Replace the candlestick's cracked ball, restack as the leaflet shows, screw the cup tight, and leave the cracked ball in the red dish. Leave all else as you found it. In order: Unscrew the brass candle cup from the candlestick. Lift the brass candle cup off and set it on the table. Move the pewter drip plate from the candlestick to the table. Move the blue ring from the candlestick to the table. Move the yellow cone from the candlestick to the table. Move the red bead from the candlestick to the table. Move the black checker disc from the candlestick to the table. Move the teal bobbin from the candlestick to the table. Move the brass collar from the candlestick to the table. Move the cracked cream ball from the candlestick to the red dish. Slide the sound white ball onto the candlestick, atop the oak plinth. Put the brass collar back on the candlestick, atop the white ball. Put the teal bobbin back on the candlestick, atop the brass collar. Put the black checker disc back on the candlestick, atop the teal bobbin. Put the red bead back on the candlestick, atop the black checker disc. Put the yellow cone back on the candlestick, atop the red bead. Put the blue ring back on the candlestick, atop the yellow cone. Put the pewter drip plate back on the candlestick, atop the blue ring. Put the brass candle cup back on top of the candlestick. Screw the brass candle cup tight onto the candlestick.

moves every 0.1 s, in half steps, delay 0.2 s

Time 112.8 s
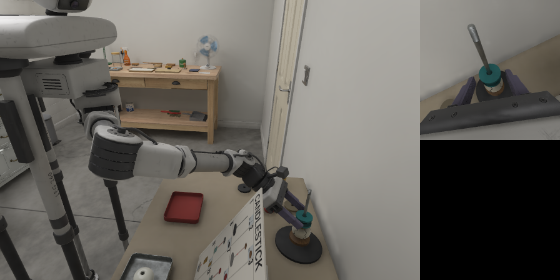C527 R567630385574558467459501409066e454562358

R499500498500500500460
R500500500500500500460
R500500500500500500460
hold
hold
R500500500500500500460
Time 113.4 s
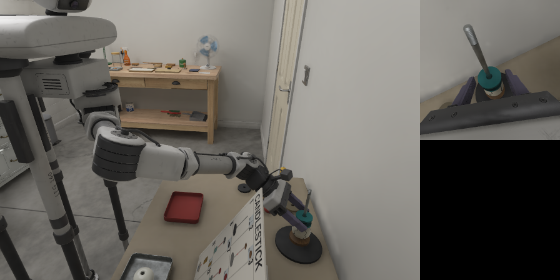C527 R568631384575558467459501409061e455563358

R500500500500500500490
R500500500500500500490
R500500500500500500490
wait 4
R500476500
R500450500
R500420500
R500406500
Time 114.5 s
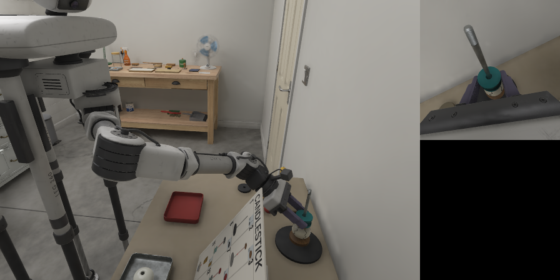C527 R568630384575558467459501409045e454562358

R500398500
R500400500e481460503
R501414502e483480498
R502434499e489496497
R502462499e495498498
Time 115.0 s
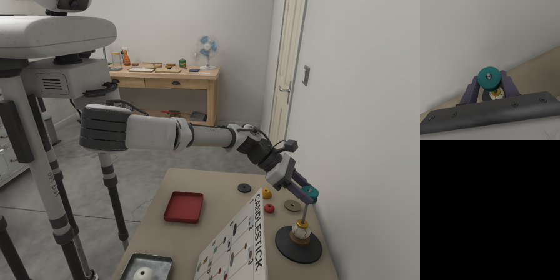C527 R568607384575558467459501409045e450548359

R500486500e499504498
hold
hold
hold
hold
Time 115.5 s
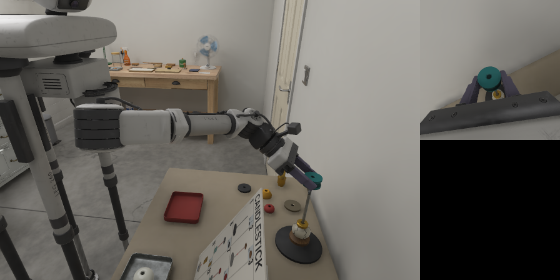C527 R569598384575558467459501409045e448548358

hold
R501500497
hold
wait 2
R485496519
R469492539500498500500
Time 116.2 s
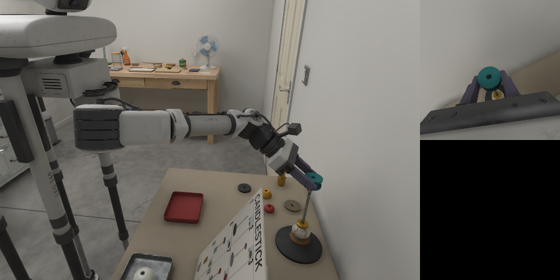C527 R569598384575558467459501409045e448548358

R450498565500494500500
R441512576498492501500
R439532582500492500500
R442552578500492500500
R447570571500492500500
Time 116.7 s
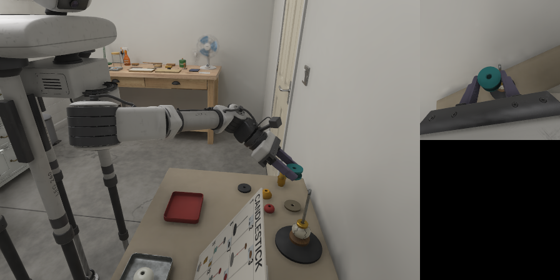C527 R558599397576558470463500407045e446546358

R451582562500494500500e525538500
R456588557501494502500
R459590555
R458592554501496502500
R458592554500494500500
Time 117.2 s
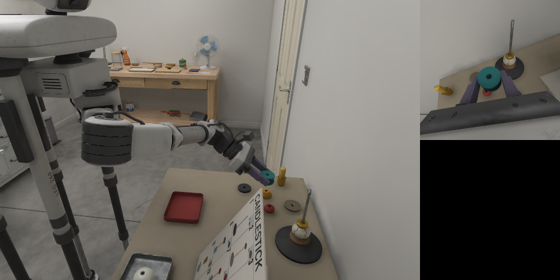C527 R545617414577558475469500405045e451554358

R460594553500494500500
R465594545500496500500
R476592531500496500500
R488586515
R496566505
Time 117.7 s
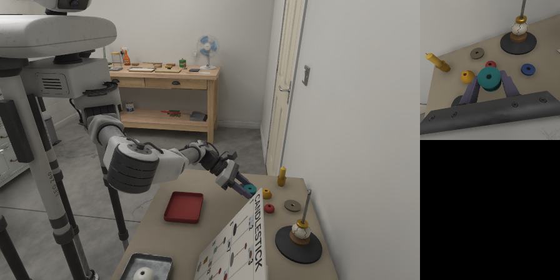C527 R535641426578558478472501404045e460571360

R498542501500500500517
R500520500
hold
hold
hold
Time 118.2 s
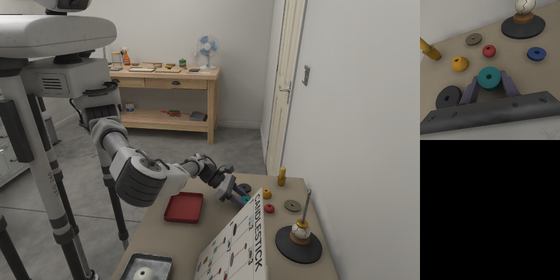C527 R534653427579558478473501404053e462582362

hold
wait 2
R492476502
R488450499500500500490
R500430479500504500500
R521424455500506500500
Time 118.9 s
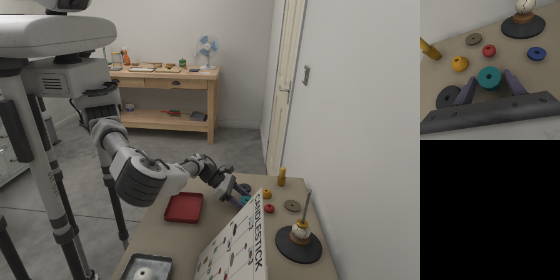C527 R534652428579558478473501404062e462581362

R541432431500508500500
R554446417500508500500
R561460409500510500500
R562468407500510500500
R562476404500510500500
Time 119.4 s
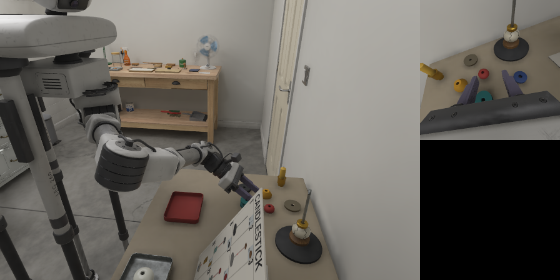C527 R540635415577558474468501405052e454567357

R562480407500510500500
R551486421500508500500
R537488442500506500500
R521492466
hold
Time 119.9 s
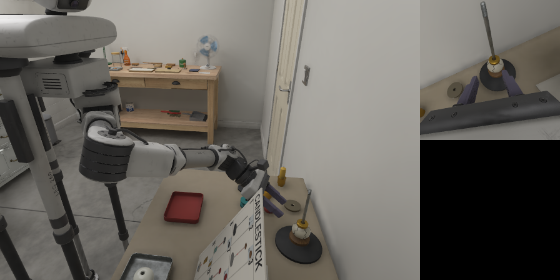C527 R556629393575558468460501408052e450561356

hold
hold
hold
R519512492
R539522484
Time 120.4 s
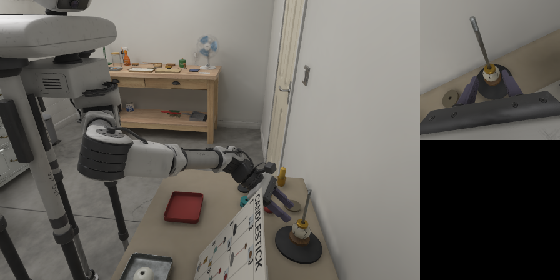C527 R558628389574558467459501409052e449561356

R551528477
R548524479
R529514487
R511504494
hold
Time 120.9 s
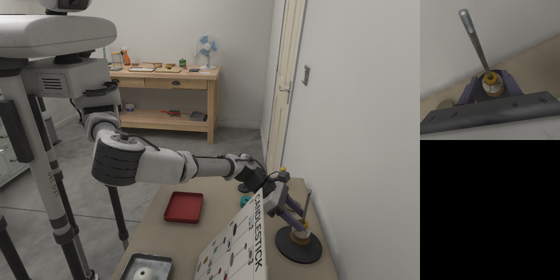C527 R568633384574558467459501409052e454565357

R500500500500500500460
R500500500500500500460
R500500500500500500460
hold
R500500500500500500460
hold
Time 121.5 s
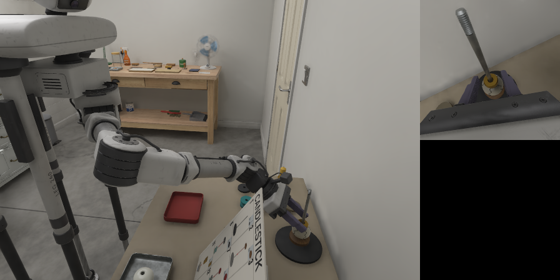C527 R569634384574558467459501409041e455566358

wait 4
R500482500
R500460500
R500434500
R500422500
R501412502e489436508
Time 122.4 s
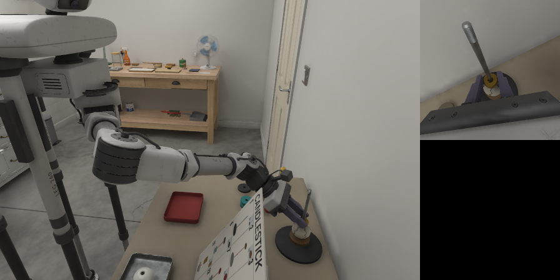C527 R569630384574558467459501409031e454563358

R500412500e485432510
R500412500e483450507
R500416500e484478499
R500430500e487490498
R500446500
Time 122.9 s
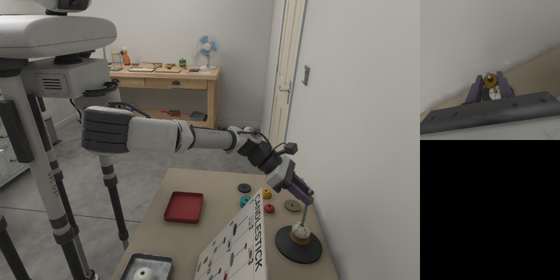C527 R568611384574558467459500409031e451549359

R500470500
hold
hold
R502500499
hold
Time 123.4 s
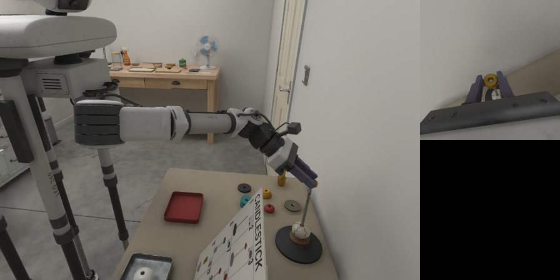C527 R568598384574558467459500409031e448546359

R491496505e495506496
R473492514e485516488
R452500525e477522483
R434524537
R428548543
R429568542
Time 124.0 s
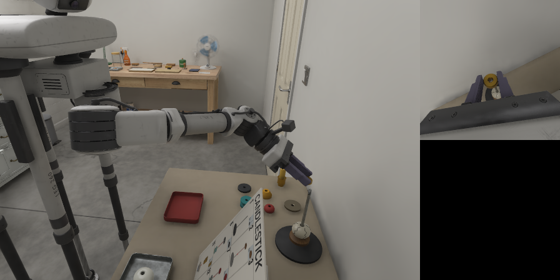C527 R564597387574558467459500409031e446548357

R435576539
R436580538
R436580538
R436580538
R435580536
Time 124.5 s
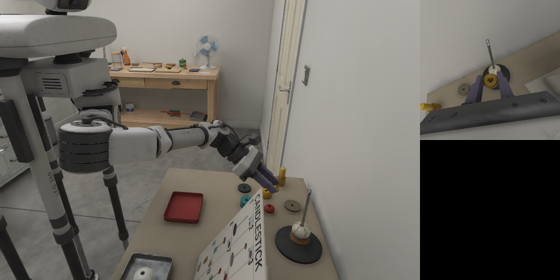C527 R546613397574558467459500409031e442557353

R435580536
R438582537
R443584534
R455586526
R473584514
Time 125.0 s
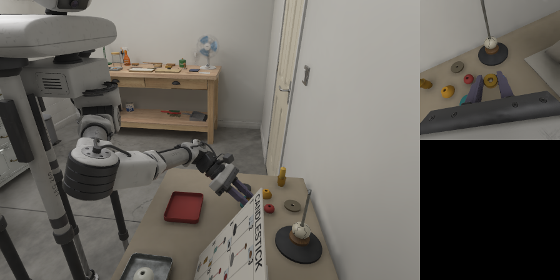C527 R530633406574558467459501409031e443570352

R489570506
R498550501
R498528501500500500517
R500512500
hold
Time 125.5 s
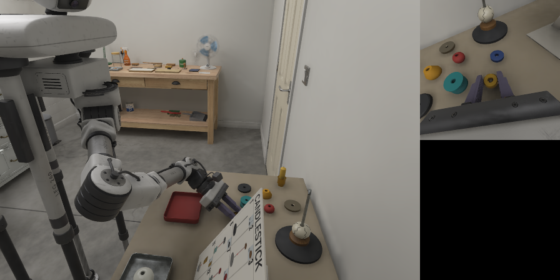C527 R523652410574558467459501409031e445583353

hold
hold
hold
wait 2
R495480503
R495458503500500500524
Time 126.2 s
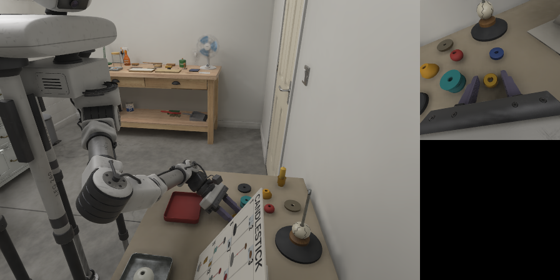C527 R523653410574558467459501409048e445584354

R511442492
R537442476
R563456460
R579474452
R587482447
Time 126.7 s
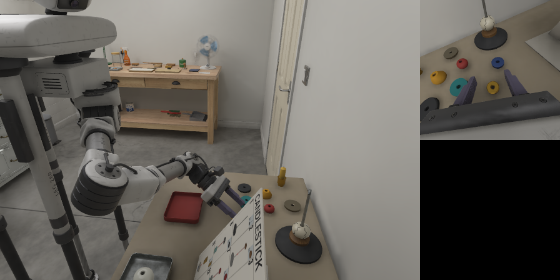C527 R526643408574558467459500409069e444577353

R587484447
R587484447
R582486450
R569488459
R551492469
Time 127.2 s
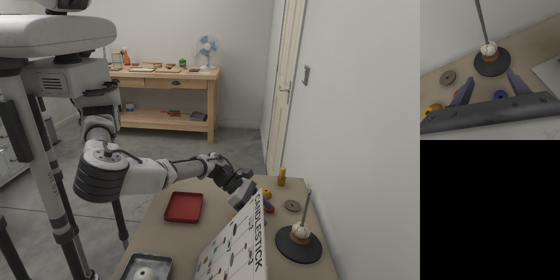C527 R547638395574558467459500409072e447571353

R527494483
hold
hold
R500500500
hold
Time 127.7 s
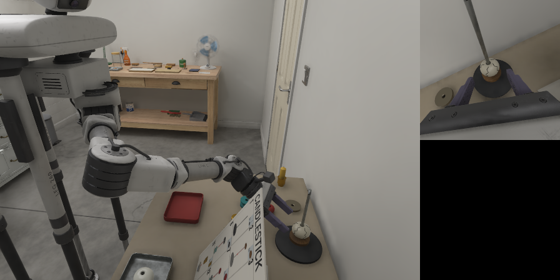C527 R558636389574558467459501409072e450569355

R511506494
R528516485
R545524478
R550526476
R538520482
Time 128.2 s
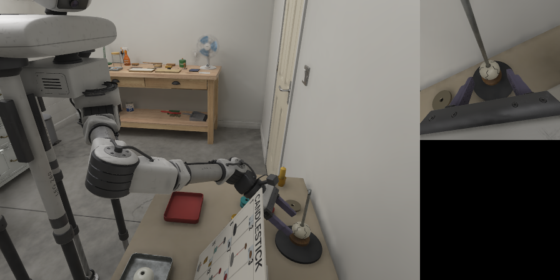C527 R562638387574558467459501409072e451570355

R518510491
R504502498
hold
R499500498500500500460
R500500500500500500460
R500500500500500500460
hold
